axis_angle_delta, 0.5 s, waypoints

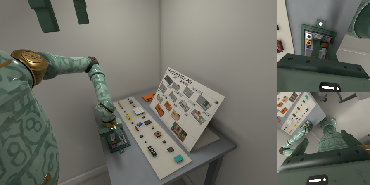R 344 54 597, 0 0 -100, 0 -100 0, 110. L 275 290 27, 0 -1 -100, -90 -44 1, 24. Base. Camera 479 -217 603, -9 86 -50, 100 5 -8

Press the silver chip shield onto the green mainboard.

right position: 0.0 0.0 0.0
left position: 0.3 0.3 1.4; rotation: 0.32 -0.01 0.95 0.5
base: 0.0 0.0 0.0
